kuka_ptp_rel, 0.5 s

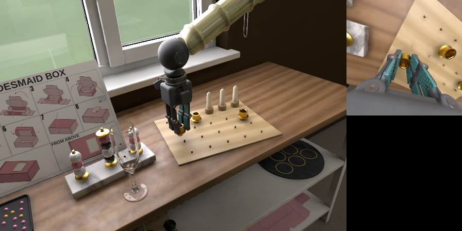R joints 105 36 59 110 95 65 -95, 688 -108 826, 0 0 -100, -27 -96 0, 24. Torso joints 614. Camera 207 423 1286, 59 -62 -51, -75 -65 -8

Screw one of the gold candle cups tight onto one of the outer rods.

PTP_REL {A1 2.85, A2 -6.72, A3 5.22, A4 -4.80, A5 6.83, A6 4.82, A7 0.71}
GRIP(11.2)
